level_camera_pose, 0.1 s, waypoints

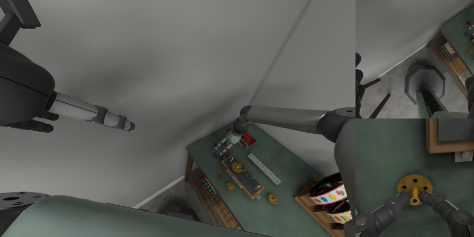R 343 711 403, 0 100 0, -86 0 -51, 9, tips 0 -14 146, 23 102 129, 0 12 148, -23 103 129. L -163 156 139, 6 91 42, 99 0 -15, 126, tips 0 76 145, 23 -74 147, 0 -74 147, -23 -74 147. Base. Camera 750, 0 74 67, 100 0 0
R586678351500600500414500449009t500500500i500500500m500500500r500500500 L459539285506591542599500485126t500500500i500500500m500500500r500500500 B500500500

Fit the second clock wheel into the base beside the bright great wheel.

R586678351500600500414500450000t500505497i500496504m500489495r500494505 L459539285506591541599500485126
